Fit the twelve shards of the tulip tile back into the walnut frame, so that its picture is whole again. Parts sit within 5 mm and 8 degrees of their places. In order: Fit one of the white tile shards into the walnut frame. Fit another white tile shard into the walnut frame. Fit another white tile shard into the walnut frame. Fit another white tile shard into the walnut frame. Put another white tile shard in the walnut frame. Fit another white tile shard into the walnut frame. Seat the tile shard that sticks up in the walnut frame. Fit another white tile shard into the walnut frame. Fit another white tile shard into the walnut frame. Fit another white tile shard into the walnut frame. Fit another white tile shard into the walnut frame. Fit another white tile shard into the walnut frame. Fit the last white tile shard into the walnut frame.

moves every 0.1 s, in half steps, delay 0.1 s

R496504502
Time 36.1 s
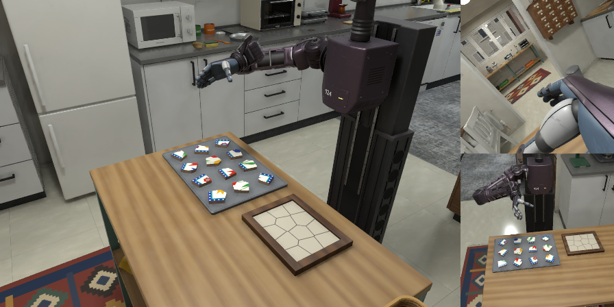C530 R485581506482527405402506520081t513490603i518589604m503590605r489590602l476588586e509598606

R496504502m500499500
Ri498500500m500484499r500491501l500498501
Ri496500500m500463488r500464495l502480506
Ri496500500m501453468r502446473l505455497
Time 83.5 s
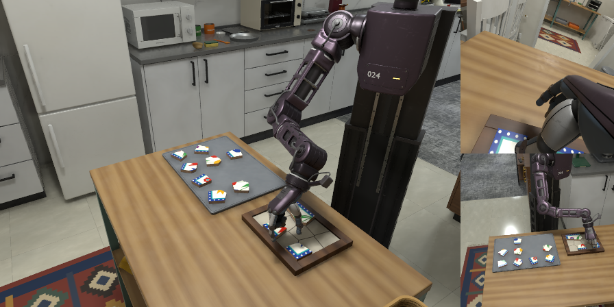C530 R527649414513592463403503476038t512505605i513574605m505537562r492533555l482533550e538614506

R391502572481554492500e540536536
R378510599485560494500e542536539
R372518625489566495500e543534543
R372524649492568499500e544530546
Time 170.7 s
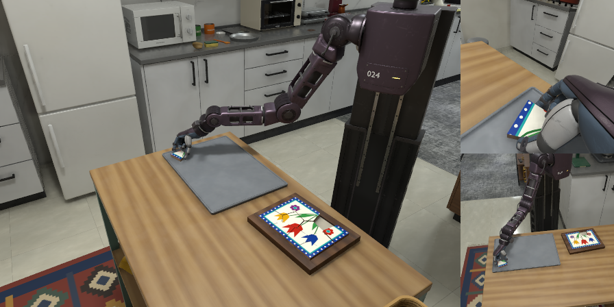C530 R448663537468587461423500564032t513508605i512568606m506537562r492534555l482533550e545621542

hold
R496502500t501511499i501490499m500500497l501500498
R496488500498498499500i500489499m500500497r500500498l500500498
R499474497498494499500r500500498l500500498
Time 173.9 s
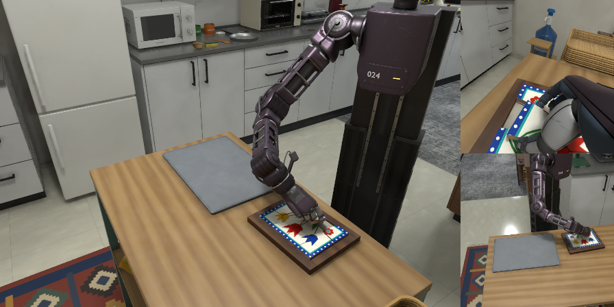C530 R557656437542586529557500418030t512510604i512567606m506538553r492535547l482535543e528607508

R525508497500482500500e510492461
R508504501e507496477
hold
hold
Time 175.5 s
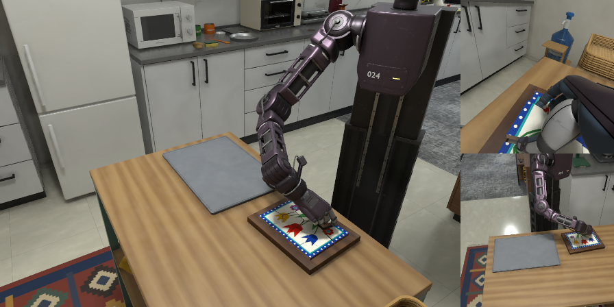C530 R561658436539587531562500422030t512510604i512567606m506538553r492535547l482535543e529607506

R499510502
R499508502
R499506502
hold
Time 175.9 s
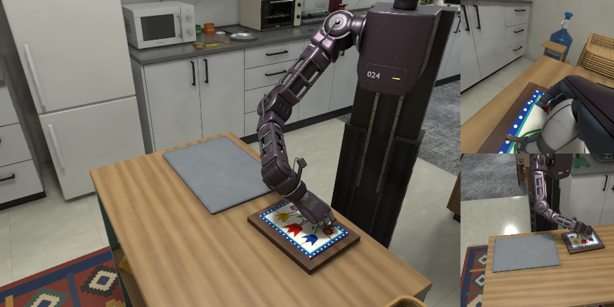C530 R562659436539587530562499421030t513510604i512567606m506538553r492535547l482535543e529607506

hold
Rt501505500i501495500
Rt500499500i500499500
Rt500498500i500502500
Rt500496500i500504500
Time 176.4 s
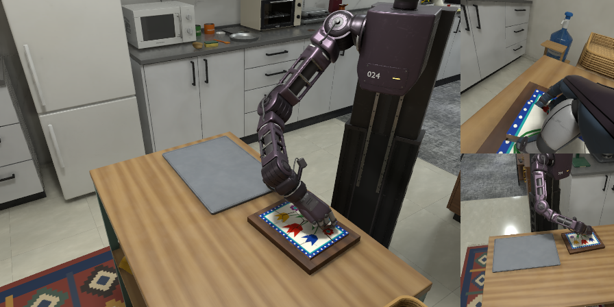C530 R562659436539587530562499421032t513508605i512568606m506538553r492535547l482535543e529607506

Rt500496500i500505500
hold
Rt499496500
hold
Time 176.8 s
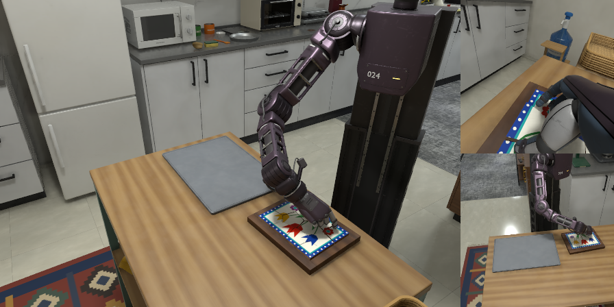C530 R562659436539587530562499421038t513505605i512573606m506538553r492535547l482535543e529607506

hold
hold
hold
hold
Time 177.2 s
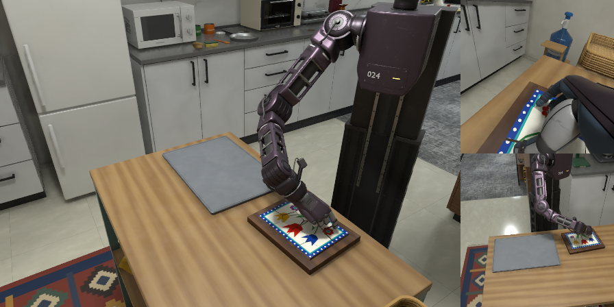C530 R562659436539587530562499421040t513503605i512573606m506538553r492535547l482535543e529607506

hold
R498486504
R498466504t498490499i500509499m500499502r500500501l500500501
R501440509t499491500i500511500m500499505r500498503l500499503
R502420516t500493500m500498506r500499505e467468508
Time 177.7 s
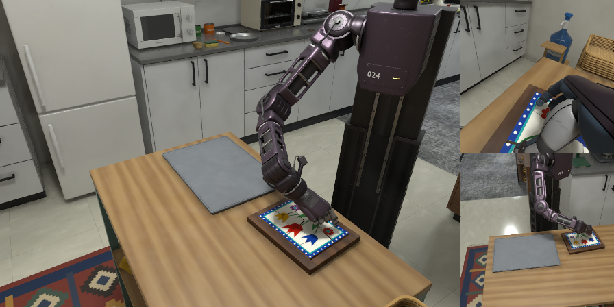C530 R562655436539587530561499421047t512498604i512578606m506537554r492535548l482535544e527606508

R504410528m500499506l501499505e455456514
R505410535m500500504r500500502
R504428532m500501503r500500502l500499503
R504448523
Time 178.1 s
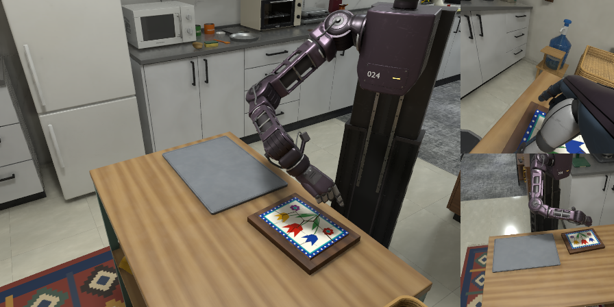C530 R563637441539587530561499421054t512494605i512584605m506536561r492534552l482533549e518598514

R501476513r500500502
R500492506
Rr500500502
hold
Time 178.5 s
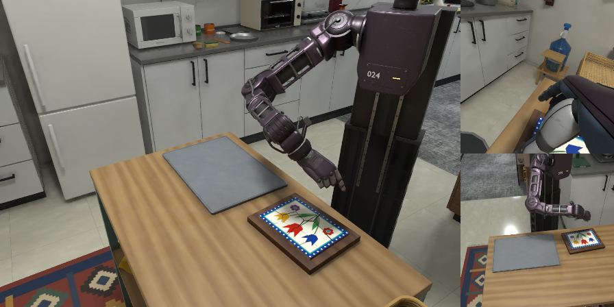C530 R563632444539587530561499421054t512494605i512584605m506537562r492534554l482533550e517597515

hold
hold
hold
hold
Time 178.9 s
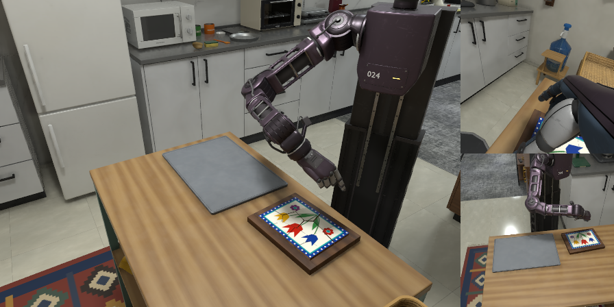C530 R563632444539587530562499421054t512494605i512584605m506537562r492534555l482533550e517597515

hold
hold
hold
hold
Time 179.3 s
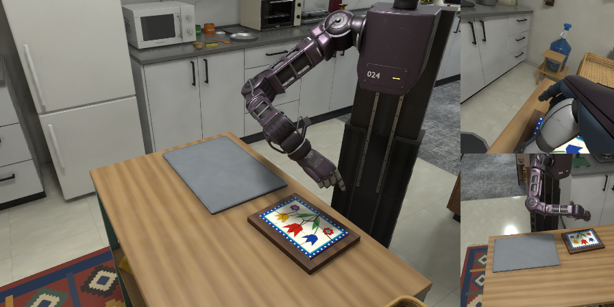C530 R563632444539587530562499421054t512494605i512584605m506537562r492534555l482533550e517597515

done
